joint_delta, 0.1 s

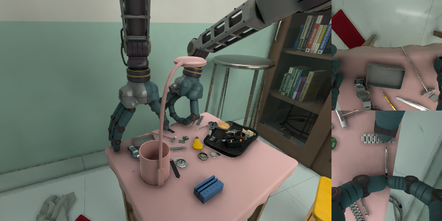R joints 19 102 41 21 -54 63 -22, 871 -173 6, -3 23 -97, 93 37 6, 0, tips 0 -15 208, 37 153 216, 0 11 211, -37 148 220. L joints -13 91 -20 53 0 39 111, 818 29 28, 2 1 -100, 14 -99 -1, 202, tips 0 120 232, 37 -117 235, 0 -117 234, -37 -117 234. Torso joints 68. Camera 225 158 444, 82 -33 -46, -37 -93 1

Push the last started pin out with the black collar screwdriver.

R494508502471504510485500t500509495i500493505m500487492r500496502 L473556452431487564559491t500492503i500500500m500500500r500501500
